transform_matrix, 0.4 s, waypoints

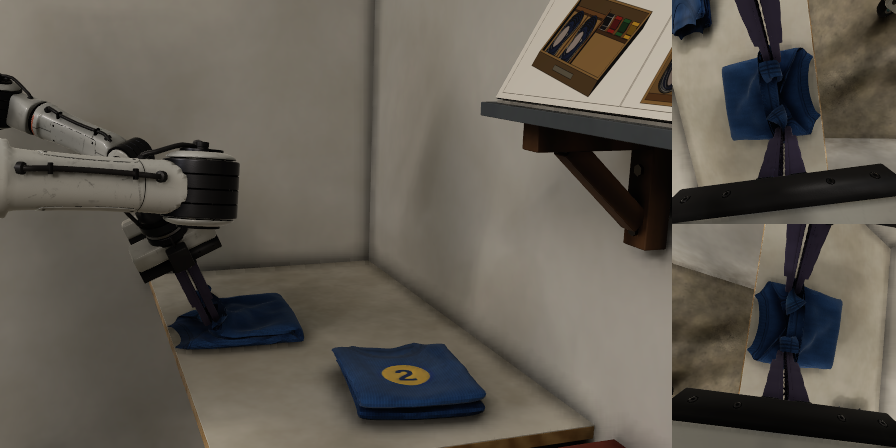R 499 73 57, 44 16 -88, 89 -21 40, 3. L 529 204 56, 37 -17 -91, -89 21 -40, 4. Base. Camera 20 -1137 489, 50 84 -21, 86 -51 2
right matrix: 0.123 0.891 0.437 0.499 0.963 -0.213 0.163 0.073 0.238 0.401 -0.884 0.057; gripper: 0.003
left matrix: -0.257 -0.893 0.370 0.529 -0.963 0.207 -0.172 0.204 0.077 -0.400 -0.913 0.056; gripper: 0.004
base: 0.000 0.000 0.000

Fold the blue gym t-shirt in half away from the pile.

right matrix: 0.118 0.881 0.457 0.497 0.965 -0.210 0.155 0.074 0.232 0.423 -0.876 0.053; gripper: 0.001
left matrix: -0.264 -0.883 0.388 0.526 -0.961 0.207 -0.182 0.204 0.080 -0.421 -0.904 0.053; gripper: 0.001
